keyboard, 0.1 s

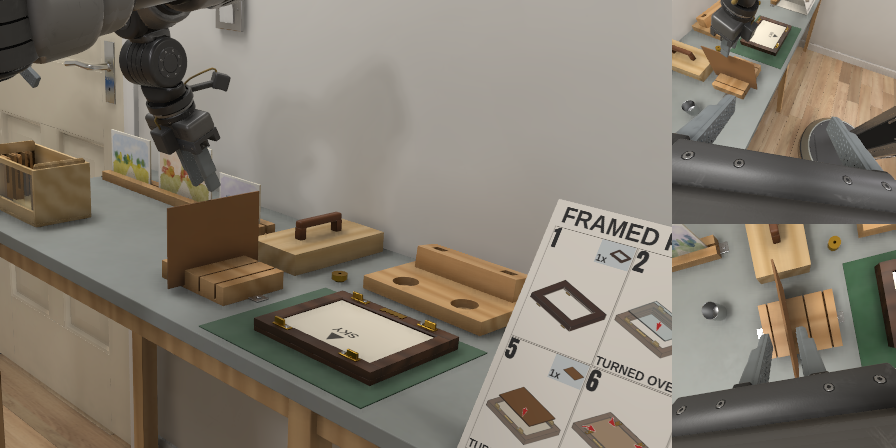R -188 358 1416, 31 90 31, 70 1 -71, 30. L -491 223 1402, 71 58 -40, -54 9 -84, 110. Camera 525, 1 29 96, 100 -4 0

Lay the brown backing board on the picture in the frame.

R> d1 f3 w1
